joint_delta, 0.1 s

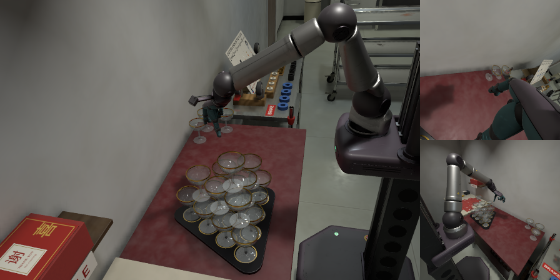R joints -44 34 -32 91 -23 48 83, 586 94 298, -1 0 -100, 63 -77 -1, 94, tips 15 -8 124, 23 100 126, 6 102 125, -10 40 66, -21 40 59. Torso joints 710. Base. Camera 242 1113 960, 28 -78 -56, -96 -27 -9

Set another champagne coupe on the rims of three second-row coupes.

R593543509484516428443501t500500500i500503499m500500500r500500500l500500500
